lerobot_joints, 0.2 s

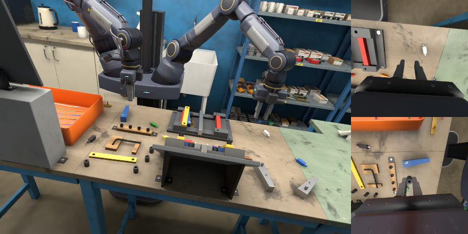R joints -19 49 29 90 -41 66 -29, 425 60 115, 0 0 -100, -100 -7 0, 14. L joints 44 29 -2 74 -14 63 -41, 390 594 100, 0 0 -100, 1 100 0, 27. Torso joints 580. Base. Camera 1128 301 487, -85 -6 -52, -13 99 10
{"right_j1.pos": -18.6, "right_j2.pos": 49.4, "right_j3.pos": 29.1, "right_j4.pos": 90.2, "right_j5.pos": -40.8, "right_j6.pos": 66.2, "right_j7.pos": -28.8, "right_grip.pos": 13, "left_j1.pos": 44.3, "left_j2.pos": 29.2, "left_j3.pos": -2.0, "left_j4.pos": 74.3, "left_j5.pos": -14.3, "left_j6.pos": 62.5, "left_j7.pos": -41.2, "left_grip.pos": 24, "t1.pos": 580.4, "forward.pos": 0.0, "left.pos": 0.0, "turn_left.pos": 0.0}

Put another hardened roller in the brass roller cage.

{"right_j1.pos": -25.8, "right_j2.pos": 56.5, "right_j3.pos": 30.1, "right_j4.pos": 81.4, "right_j5.pos": -41.3, "right_j6.pos": 69.3, "right_j7.pos": -24.8, "right_grip.pos": 0, "left_j1.pos": 44.4, "left_j2.pos": 29.3, "left_j3.pos": -2.0, "left_j4.pos": 74.3, "left_j5.pos": -14.3, "left_j6.pos": 62.5, "left_j7.pos": -41.2, "left_grip.pos": 24, "t1.pos": 580.9, "forward.pos": 0.2, "left.pos": 0.1, "turn_left.pos": 0.0}
